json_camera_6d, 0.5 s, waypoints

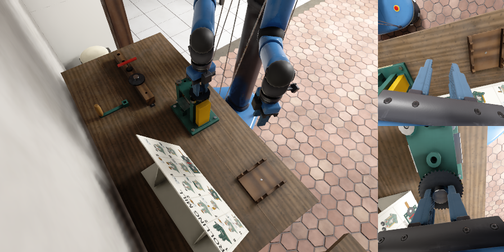R 43 -139 878, 1 54 84, 85 -45 27, 27. L 257 -28 826, 1 53 85, 15 84 -52, 33. Base. Camera 880, -1 -53 -85
{"right": {"position": [0.043, -0.139, 0.878], "rotation": [-0.525, -0.712, 0.465, 0.851, -0.449, 0.273], "gripper": 0.027}, "left": {"position": [0.257, -0.028, 0.826], "rotation": [0.989, -0.133, 0.070, 0.150, 0.838, -0.525], "gripper": 0.033}, "base": [0.000, 0.000, 0.000]}

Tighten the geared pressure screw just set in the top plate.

{"right": {"position": [0.042, -0.142, 0.879], "rotation": [0.564, -0.703, 0.433, 0.825, 0.470, -0.312], "gripper": 0.000}, "left": {"position": [0.257, -0.029, 0.826], "rotation": [0.989, -0.133, 0.070, 0.150, 0.837, -0.526], "gripper": 0.032}, "base": [0.000, 0.000, 0.000]}
